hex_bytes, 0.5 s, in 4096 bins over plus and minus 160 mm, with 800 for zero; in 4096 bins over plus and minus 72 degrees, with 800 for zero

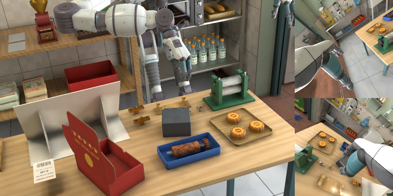R 90 758 1442, 1 100 -1, 32 -1 -95, 37, tips 21 30 153, 30 87 154, 6 88 154. L 611 660 1761, 0 100 0, -31 0 95, 119, tips 21 14 152, 30 -130 154, 6 -130 154. Base. Camera 959, -4 51 86, 100 9 0

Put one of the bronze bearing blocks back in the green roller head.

18782886C7FF7F27EFAAE800800800800800800800800800800800800800800800000800800800800800800800800800800800800
